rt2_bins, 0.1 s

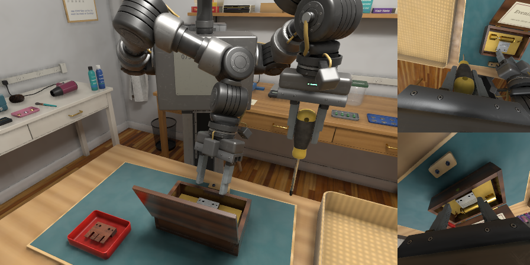R 529 15 96, 32 -18 -93, 63 77 6, 62. L 578 190 260, 0 1 -100, -44 -90 -1, 33. Camera 1002 -7 488, -88 -2 -47, -1 100 -1

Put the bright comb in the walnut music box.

0 122 132 128 136 133 95 112 128 128 128 128 128 128 254
